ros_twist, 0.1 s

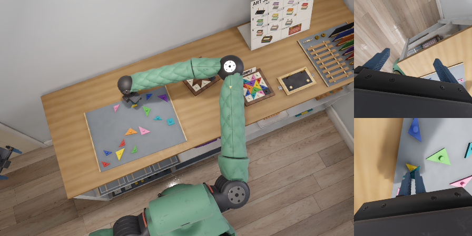R 723 23 858, 0 0 -100, -89 -46 0, 11. L 559 631 1044, 0 0 -100, 74 -67 0, 110. Camera 102 7 2222, 30 -12 -95, -38 -92 -1

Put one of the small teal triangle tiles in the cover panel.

right_twist: {linear: {x: 0.037, y: -0.220, z: 0.003}, angular: {x: 0.00, y: 0.00, z: 0.07}}
right_gripper: {position: 0.000}
left_twist: {linear: {x: -0.004, y: 0.004, z: 0.000}, angular: {x: 0.00, y: 0.00, z: 0.00}}
left_gripper: {position: 0.110}
